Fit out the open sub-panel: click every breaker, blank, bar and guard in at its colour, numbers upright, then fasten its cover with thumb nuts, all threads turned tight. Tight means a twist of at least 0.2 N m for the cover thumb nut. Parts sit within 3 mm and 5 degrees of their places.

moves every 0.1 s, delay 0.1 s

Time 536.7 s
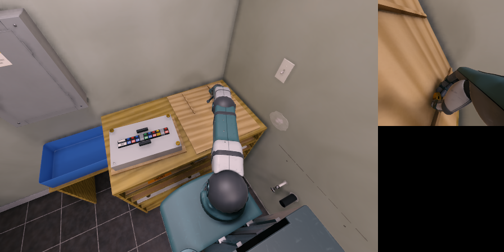C554 R551711474536592514465499594018t515531624i521564625m504564625e537619364 E476554

Rt501516495m500494498
Ri500490497
hold
hold
R500496499
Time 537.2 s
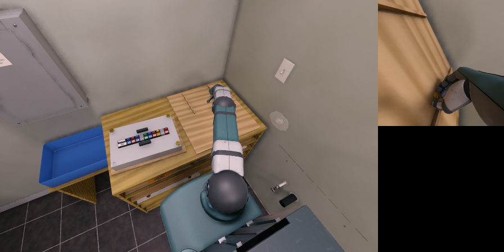C554 R551711474536592514465500594016t515533624i521564625m503564625e537619364 E476554

R500489499
R500482500t501512496i499491497m501495498
R500482499t501509498i499493498m501497499
R500488500
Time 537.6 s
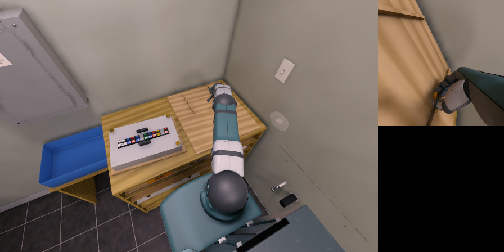C554 R551707473536592514465500594015t515533624i521564625m504563625e537615363 E476554

hold
Rt502510497
hold
R500498500
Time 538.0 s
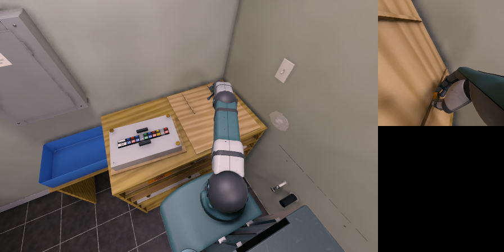C554 R551704473536592514465500594016t515533624i521564625m504563625e537612363 E476554

R500491499
R497483497
R488471489500498500500
R476464478500497500500
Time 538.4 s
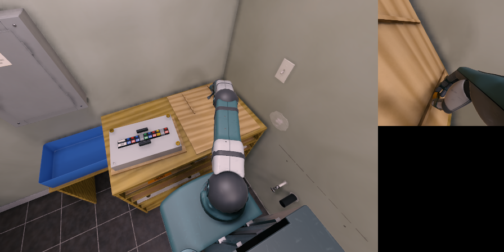C554 R551701473536592514465500594015t515533624i521564625m504563625e537608363 E476554

R464469467500495500500t501511497i500492498
R456481458500494500500t501512496i500491497m500496498
R451490454499493500500t502514496i499490497m500495498
R450495453499492500500t502514495i499489496
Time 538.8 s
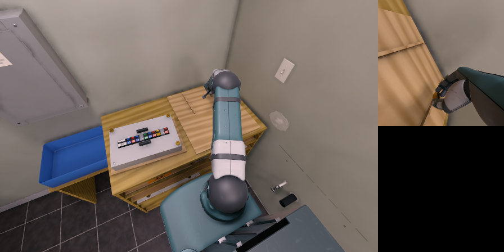C554 R537689461535592517458499591015t515533624i522564625m504563625e531584358 E476554

R449497453499491500500
R449498453499491500500
R448498453499490500500
R448498453499490500500
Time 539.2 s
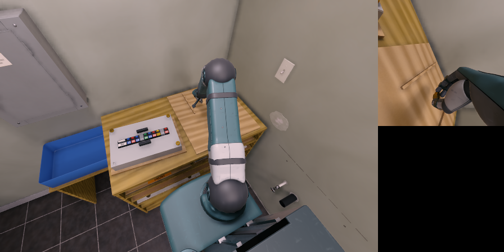C554 R516687441533592521447500585015t515533624i521563625m504563625e522569351 E476554

R448498453499489500500
R448498453500489500500
R448498453500488501500
R448498453499488500500
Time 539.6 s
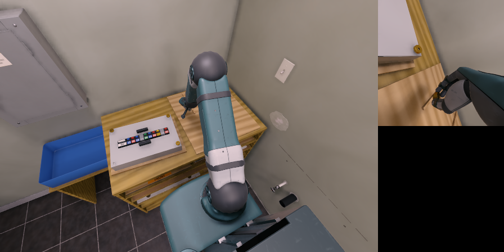C554 R495686421530592526435500576015t515533624i521563625m504563625e512561343 E476554

R448498452499487500500
R447498452499486500500
R447498452500486500500
R447498452500486501500
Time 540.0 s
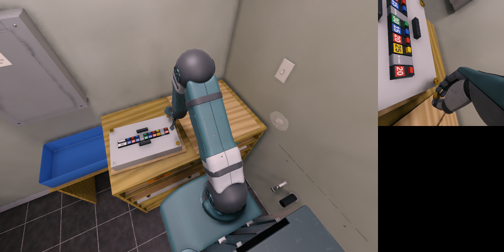C554 R475685402524592531422500562015t515533624i521563625m504563625e502556335 E476554

R447498452499485501500
R447497452499485500500
R447497452500484500500
R447498452500484500500
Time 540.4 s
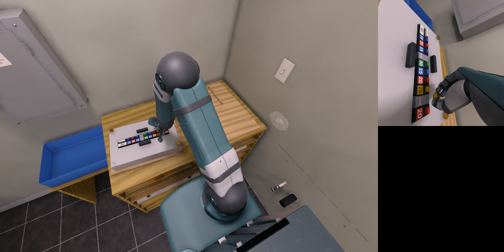C554 R453683382517592535410500544015t515533624i521563625m504563625e493553326 E476554

R447498451499484500500
R447498451499484500500
R447498451500485501500
R447498451500485501500
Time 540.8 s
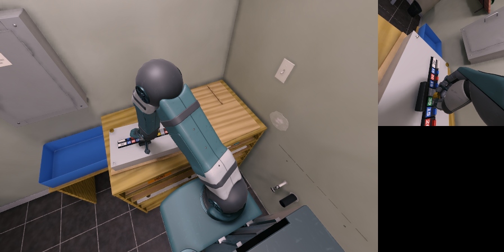C554 R432682363509592538403500523015t515533624i521563625m504563625e484552316 E476554

R447498451500485501500
R448500450499485500500
R451505454499487500500
R457511459500489500500
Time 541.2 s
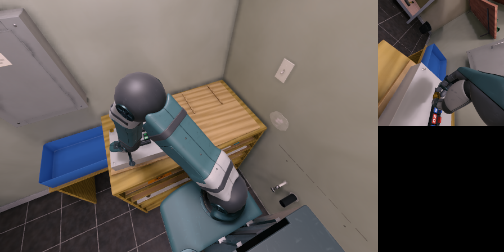C554 R414682346501592539400500504015t515533624i521563625m504563625e475553307 E476554

R471515472500493501500
R485516485500496501500i499490497m501494497
R494510494
Rt502509498i499493498m500496498
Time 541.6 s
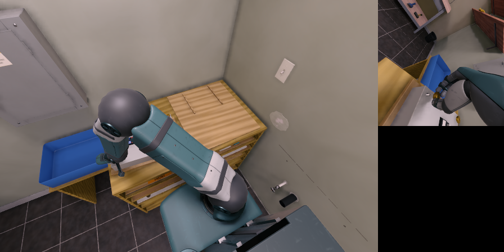C554 R400686332496592539400500491015t515533624i521563625m504563625e468559303 E476554

hold
hold
R498504499
R497508498
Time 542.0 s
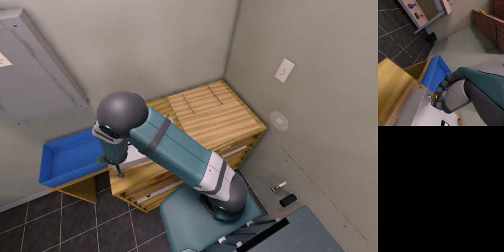C554 R398688331496592539401500490015t516532624i521563625m504562625e467560303 E476554

R498510498
R499509499
R500507499t502511497
Rt503513496i500492498m501496498
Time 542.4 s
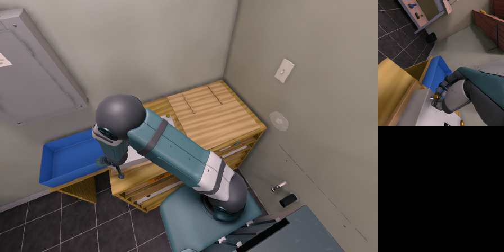C554 R397691331495592539401499490015t515532624i521563625m504562625e465562303 E476554

Rt504514495i500491497m501495498
Rt504515495
hold
R499502499
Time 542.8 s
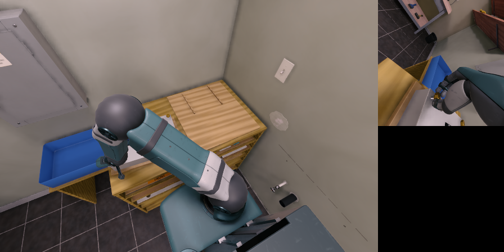C554 R397691331495592539401499489015t514532624i521562625m504563625e464563303 E476554

R499499499
R499496499
R500493499500500500500
R500492499t503513497i499493498
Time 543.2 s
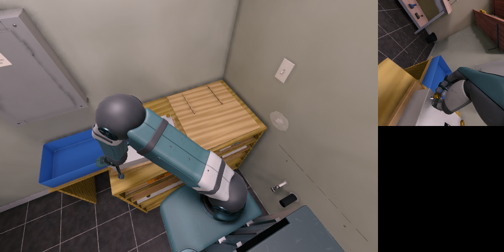C554 R398690331495592539401499490015t515532624i521562625m504563625e465562303 E476554

R500493500t502510498i499494499m500496499
R500496500
Rt501510497i499493498
hold
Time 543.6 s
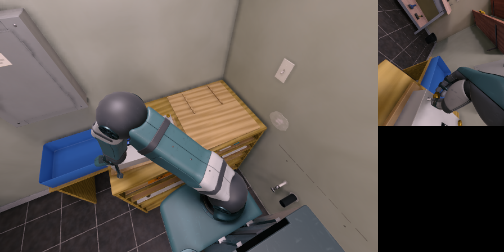C554 R397688331495592539401499489015t517533624i521564626m504563625e466560302 E476554

hold
R506500505500501500500
R513501511500503500500
R523502519500506500500
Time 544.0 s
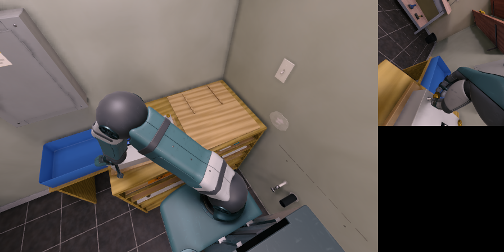C554 R398688331495592539401499490015t517533624i521564625m504562625e467560303 E476554

R529503524500507500500
R524504521500506500500
R516507514500504500500t500511497i500492498
R508509507t500512496i500491497
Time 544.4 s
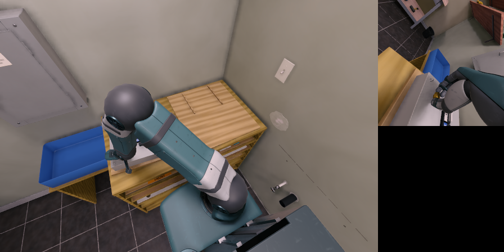C554 R408689339499592539400499499015t517533624i521564625m504562625e469559307 E476554

R504508504t500514496i500490497m501495498
R501504502
R501501501500500500500
R500500500t501515495
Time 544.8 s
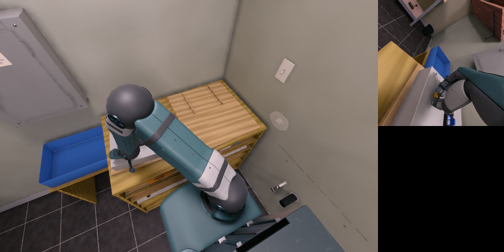C554 R410692341500592539400499500015t516533624i521563625m505562625e469561309 E476554

hold
Rt501511497i499493498m500496498
Rt500504499i500498499m500499499
Rt500499500i500501500m500501500
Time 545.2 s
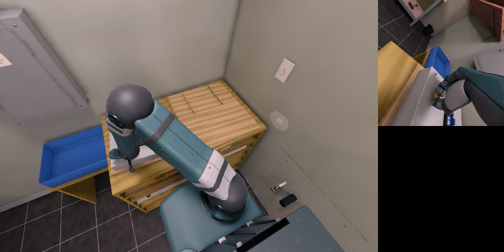C554 R410692341500592539400499500015t516533624i521563625m505563625e469561309 E476554

Rt500497500i500503500m500503500
Rt500495500i500505500m500505500
Rt500488500i500510500m500511500
Rt499491500i500507500m500507500
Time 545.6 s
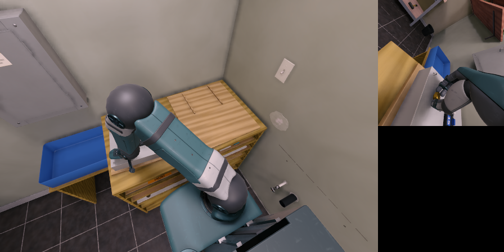C554 R410692341500592539400499500019t516531625i521566625m505564625e469561309 E476554

Ri500503500
hold
hold
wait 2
R500491500
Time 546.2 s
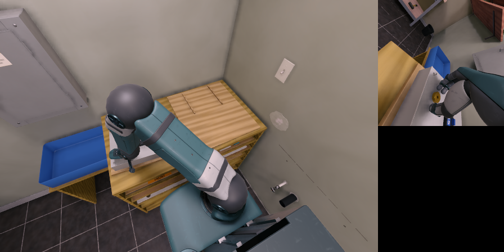C554 R410692341500592539400499500036t515521625i521572625m505572625e469561309 E476554

R501483501498502500500
R501484504491512502500
R502492508483522504500
R502498510479527505500
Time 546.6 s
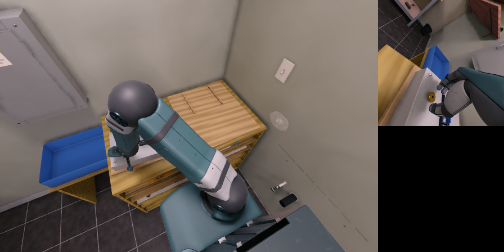C554 R410687342501594534400499507036t515521625i521572625m505572625e472557308 E476554

R503500510480528505500
R503501508485522504500
R502501506490515503500
R501501503495508502500
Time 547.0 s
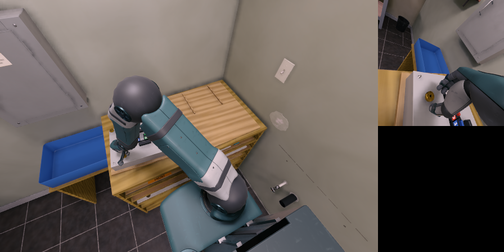C554 R411687344502600506410499544036t515521625i521572625m505572625e473557311 E476554

R501500501498503501500
hold
hold
hold
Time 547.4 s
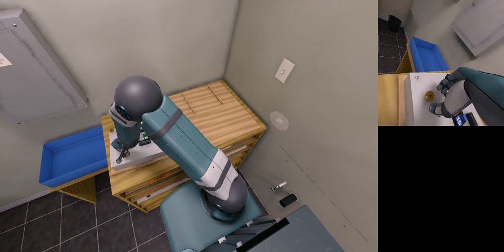C554 R412687345501600501414500550036t515521625i521572625m505572625e474557311 E476554

hold
R496505495500498500500
R493510491500497500500
R494513493
R497513497500499500500
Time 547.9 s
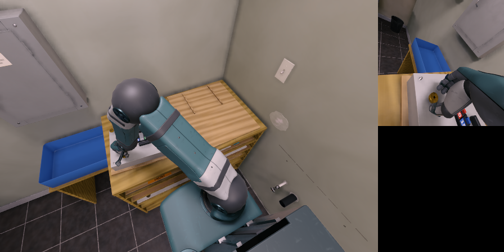C554 R410690343501600501412500548036t515521625i521572625m505572625e472559311 E476554

R499509499
hold
hold
Rt500507500i500495500m500495500
hold
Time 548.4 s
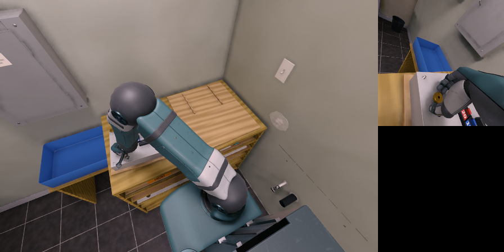C554 R409693342501600501412500548036t515521625i521572625m505572625e470561312 E476554

Ri500495500
Rt500505500i500495500m500495500
Rt500505500i500495500m500495500
Ri500495500
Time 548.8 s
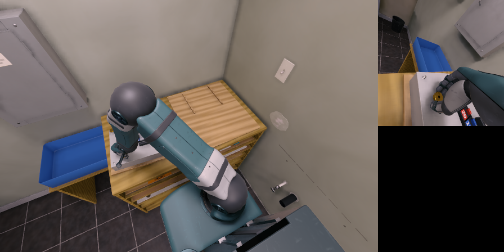C554 R409693342501600501412500548024t515528625i521566625m505567625e470561312 E476554

Rt500500499i500499500
Rt500506498i499496499m500499499
Rt501512496i499493497m500497498
Rt501517495i499490497m500496498
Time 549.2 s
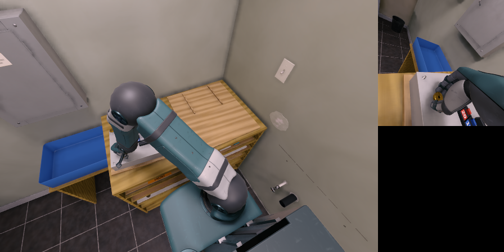C554 R409693342501600501412500548020t515529624i521564626m505564625e470561312 E476554

hold
Rt501510497i500494498m500497499
Rt502509498
Ri500494498
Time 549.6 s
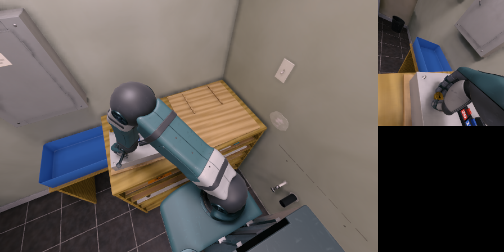C554 R409693342501600501412500548017t515531624i521563625m504564625e470561312 E476554

hold
R500499500
R500493500
R500486500
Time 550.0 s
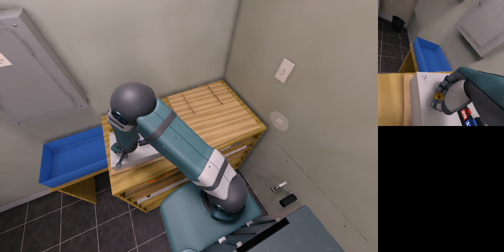C554 R409693342501600501412500548018t515531624i521563625m504564625e470561312 E476554

R501482500
R501483500
R500489500
hold
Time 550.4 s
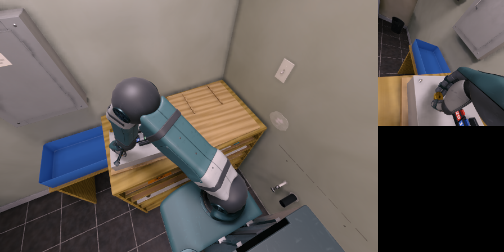C554 R410687342501600502412500548018t515531624i521563625m504564625e473557310 E476554

hold
hold
R495501496500499500500
R489502490500497500500
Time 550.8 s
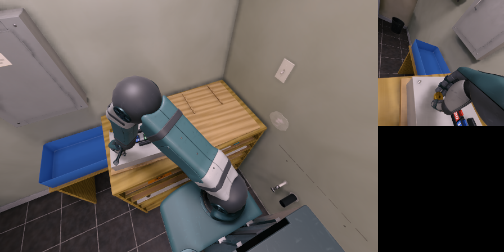C554 R409686342501600501412500548018t515531624i521563625m504564625e474556310 E476554

R480504482500495500500
R474506477500493500500
R476505479500494500500
R484504485500496500500
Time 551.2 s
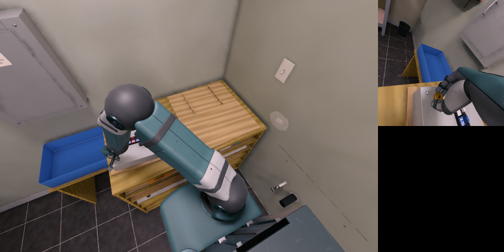C554 R401688334501600502408500540018t515531624i521563625m504564625e470559307 E476554

R492501492500498500500
hold
hold
hold
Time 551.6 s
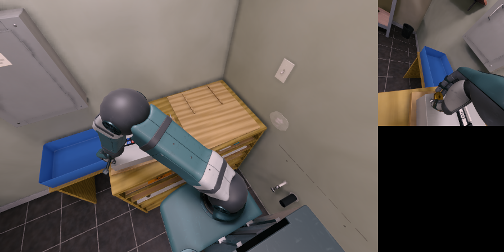C554 R398688332501600501407500538018t515531624i521563625m504564625e467560305 E476554

R501504500
R501509499
R501511500
R500509500
R501505500
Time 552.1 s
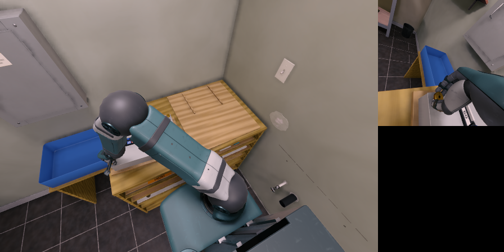C554 R398691331501600501407500538018t515531624i521563625m504564625e466562306 E476554

hold
Rt501511497
R500501500t501510497
Rt500508498i499496499m500498499
Rt500502500i500499500m500499500
Rt500499500i500501500m500501500
Rt500497500i500503500m500503500
hold
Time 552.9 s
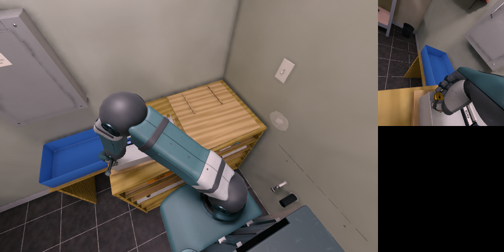C554 R398693331501600501407500538019t515529624i521563625m504564625e465563306 E476554

hold
Rm500500501
Rt500499500i500501500
Rm500500501
hold
Ri500501500
R499500499
R496500491499500501500
